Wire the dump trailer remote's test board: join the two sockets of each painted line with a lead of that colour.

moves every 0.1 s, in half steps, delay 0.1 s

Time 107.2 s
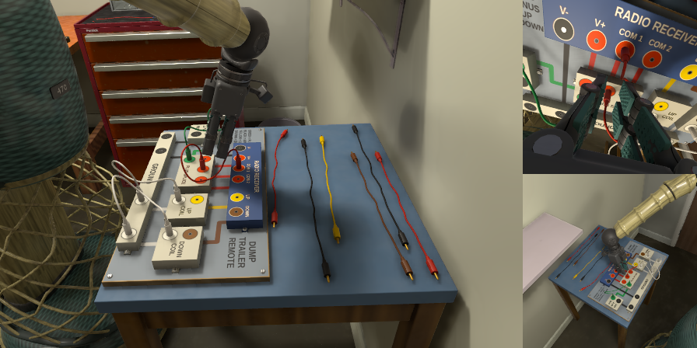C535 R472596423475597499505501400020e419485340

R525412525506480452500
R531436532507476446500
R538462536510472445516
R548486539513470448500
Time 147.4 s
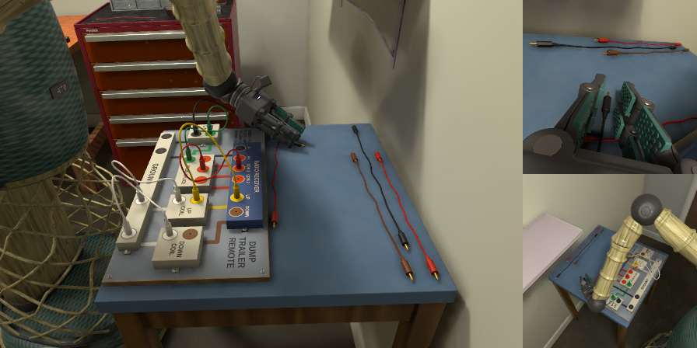C535 R512617458577542453448500415011e453497413

hold
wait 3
R502500500
hold
hold
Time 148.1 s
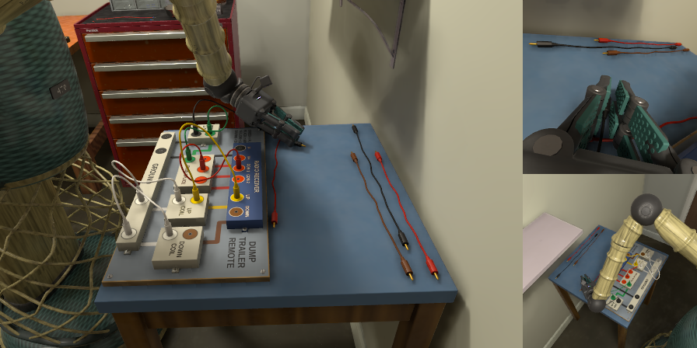C535 R513617458577542453448500415010e453498413

hold
R491482494504494507500
R483462487509490515500
R464438479513484524500
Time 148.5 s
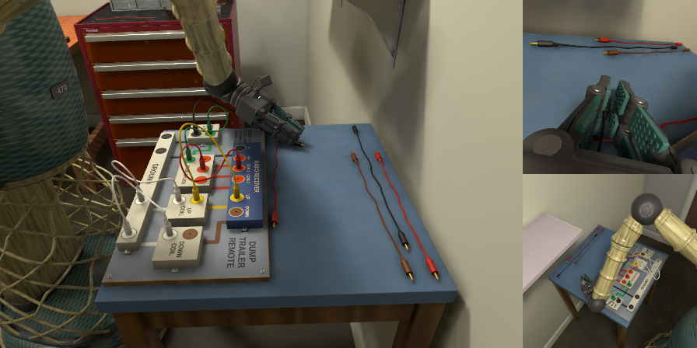C535 R512615457577546456450500413010e450493407

R448426479515480532500
R433418479518478537500
R425420479517478539500
R420426482515480539500
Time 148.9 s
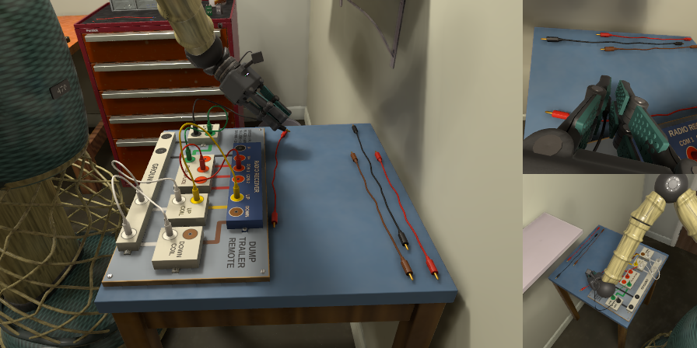C535 R499599453569567473463500407010e435476380

R419430484513480540500
R415434485510482542500
R413438487510484542500
R409446492510484542500
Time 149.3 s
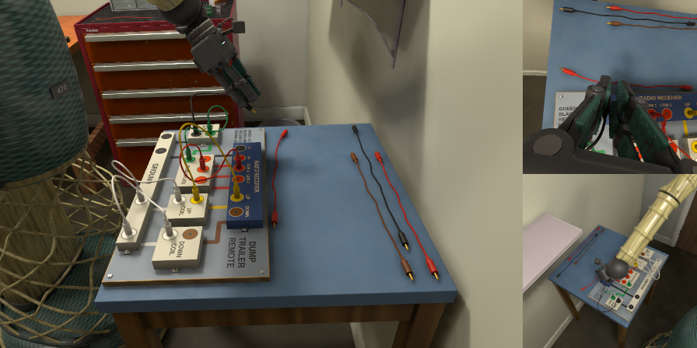C535 R481584450549586488477500403010e417469359

R404454495507484545500
R401472500506484549500
R401492508505486553500
R407524518504488557500e539556477
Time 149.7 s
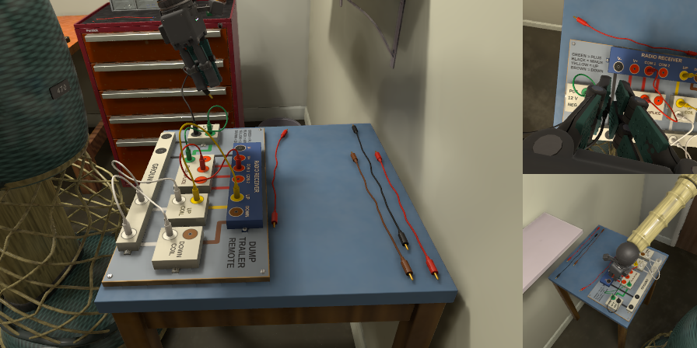C535 R460576449520598498488500401010e411472346

R417552527504488559500
R435580531503488554500
R453594532501490546500
R470590528500494533500
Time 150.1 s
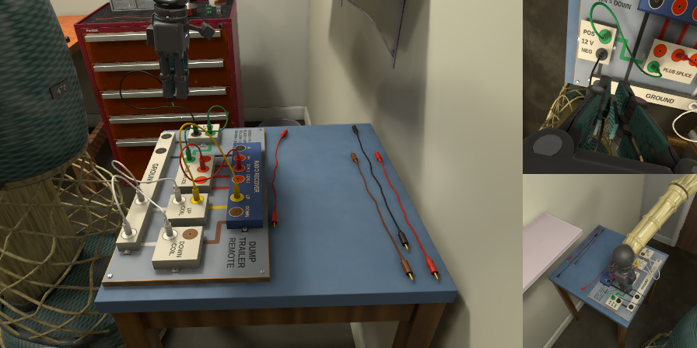C535 R444588455481598501497500400010e427488348

R483576520501496523500
R491552512501496515500
R496532507500498508500
R499516504
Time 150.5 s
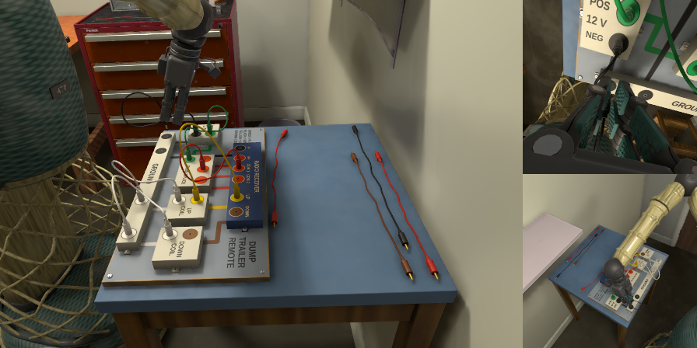C535 R441603458465594500501500400010e436498353

hold
hold
hold
hold
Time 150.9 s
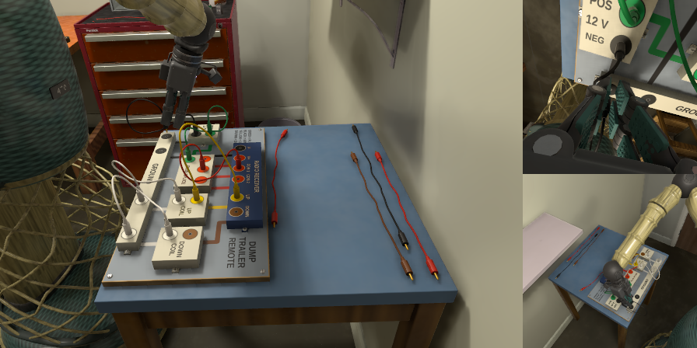C535 R441604459465594500500500400010e437498353

hold
R498502500
R498506500
R499510498
R499510498
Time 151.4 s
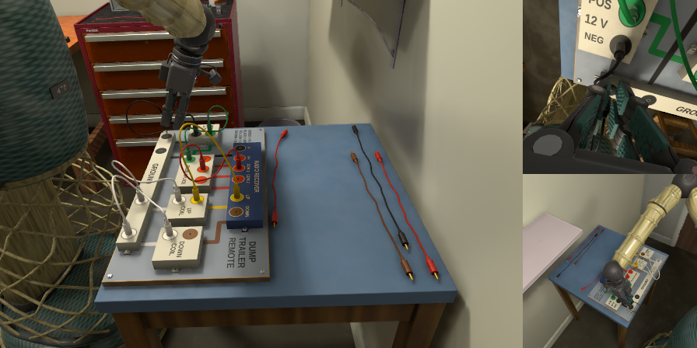C535 R441605458465594500500500400010e437499353

R498510500
R500512502
R500512502
R500512500
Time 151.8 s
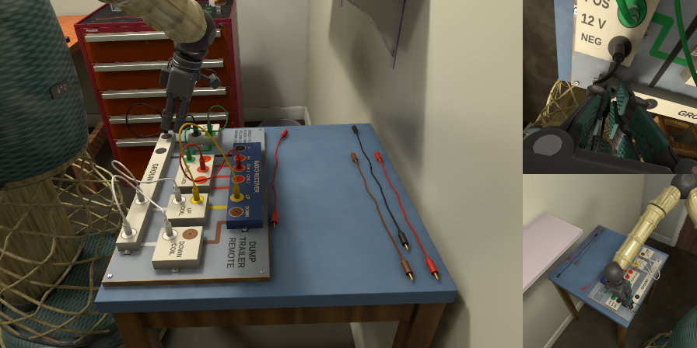C535 R440607458464593500500500400010e438500353

R500512500
R502512500
R502516500
R502518500
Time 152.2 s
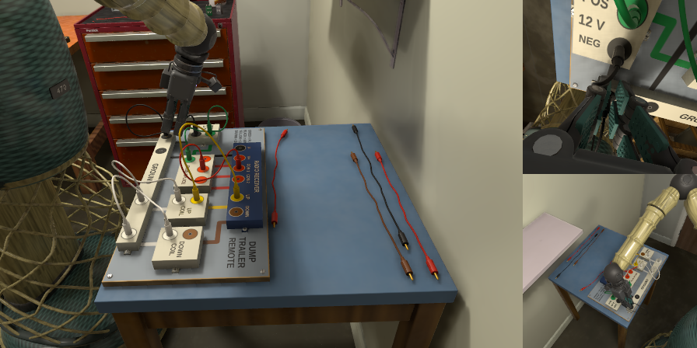C535 R440610458464593500500500400010e439501354

R500516500
R500520500e504510499
R502500500500500500500
R500500500500500498500
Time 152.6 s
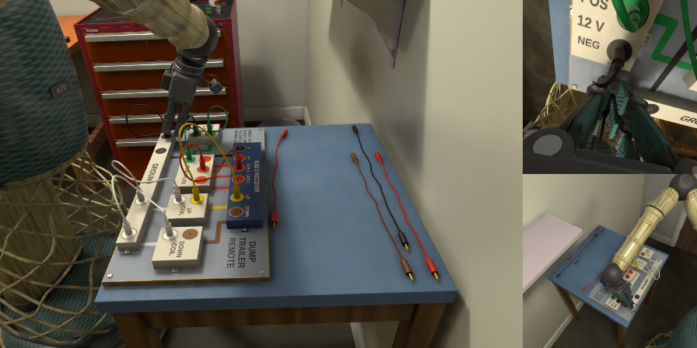C535 R440610458463593500500500400010e439502353

hold
hold
hold
hold
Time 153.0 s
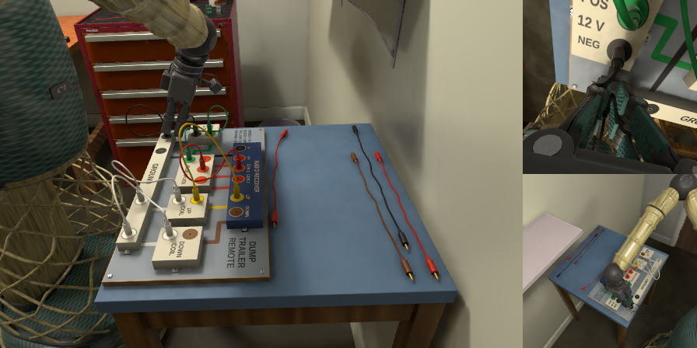C535 R440610458464593500501500400010e439502353

R502500500500500500510
R500500500500500498500
hold
hold
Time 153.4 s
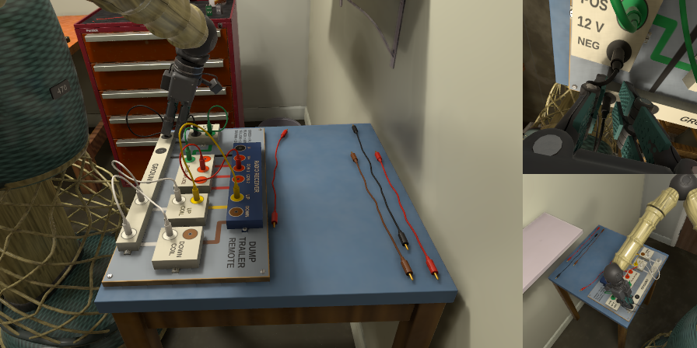C535 R440610458464593500500501400020e438502353

R500500502
R504488501
R510468500499500498500
R516438502499496489500
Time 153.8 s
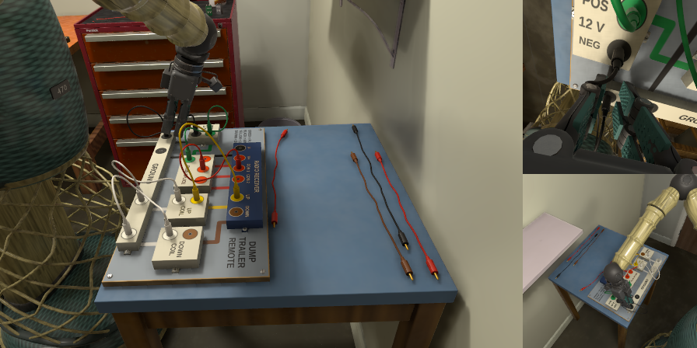C535 R441607458465594500500500400020e437500353

R522412503501492480500
R526398504502490467500
R529396507504486458500
R534412511506480450500
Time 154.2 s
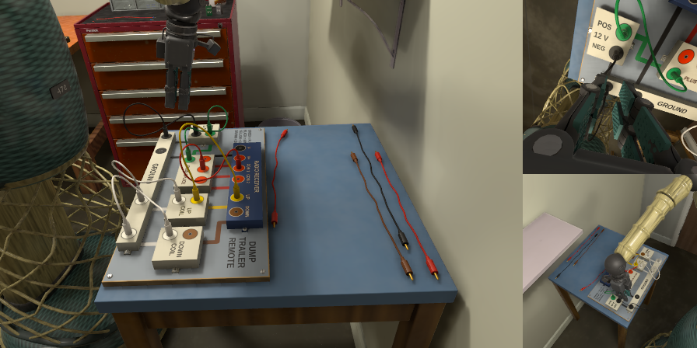C535 R447586459487599500508501400020e426483351

R547432512507478446516
R557460512509474447500
R565484514513470450500
R571506513516468452500
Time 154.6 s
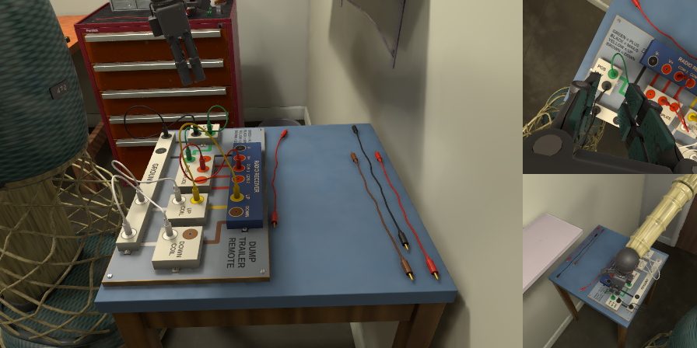C535 R459576462526596508528500404036e416474350

R575520513517466457500e509536465
R578534511518464461500e521562456
R582544510519460466500e528582447
R582552508520458470500
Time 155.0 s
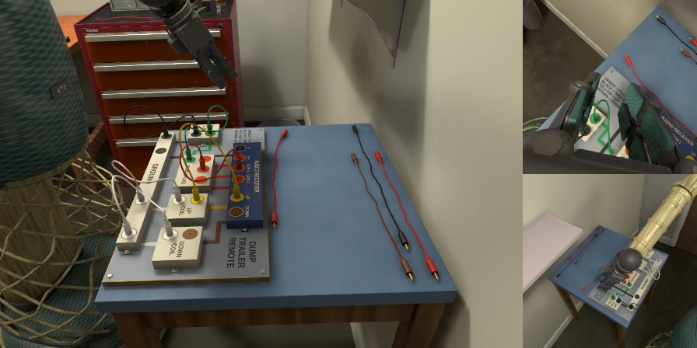C535 R476582464547583529553500415036e420486341

R585558507521456472500
R583566506522456477500
R581570506521458481500
R573572506520460484500
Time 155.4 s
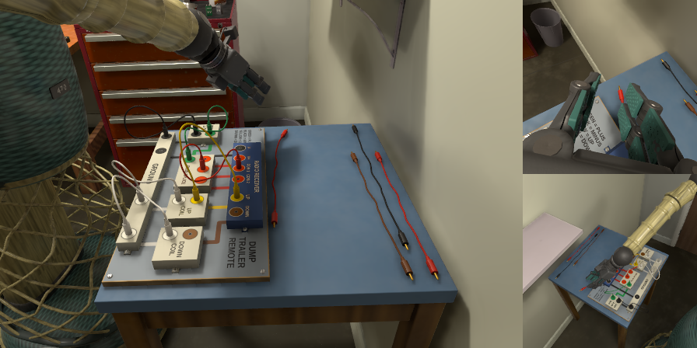C535 R494594466546568557577500436036e426506332

R565576506517462488500
R552570507513470491500
R537560507507480496500
R522544503505486497500
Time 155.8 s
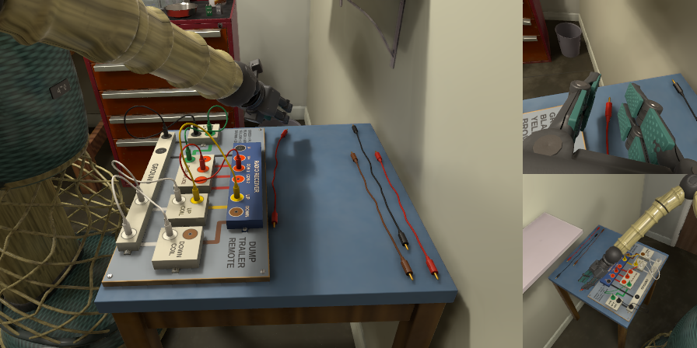C535 R505609468535559572590500456036e433505342

R512528501502492499500
R504518499
hold
hold
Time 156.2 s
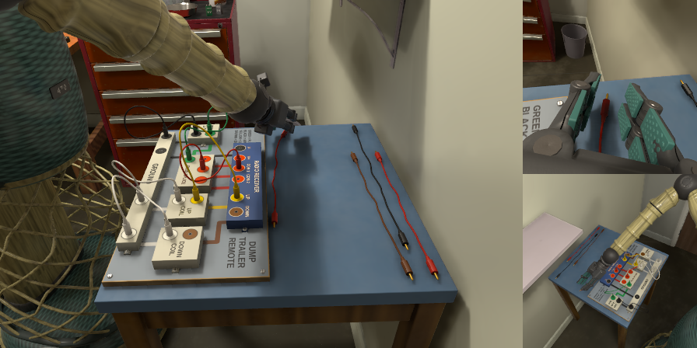C535 R507613468533558574591500459036e436505345

R500500500500500500485
R501502502500498500500
R503506505498494500500
R503510505498494500500
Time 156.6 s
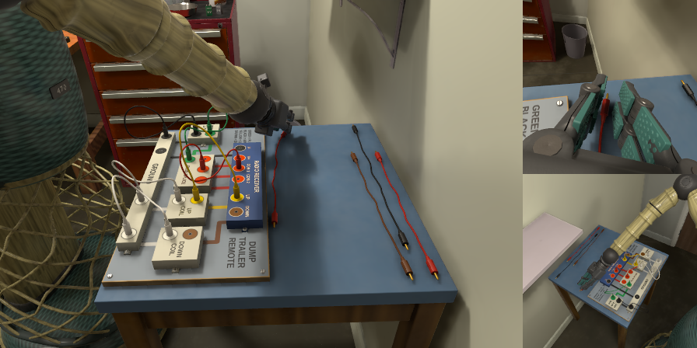C535 R507614468532558575592500461021e437503349

R503510503500494500500
R504510499
R502510500
R498512501
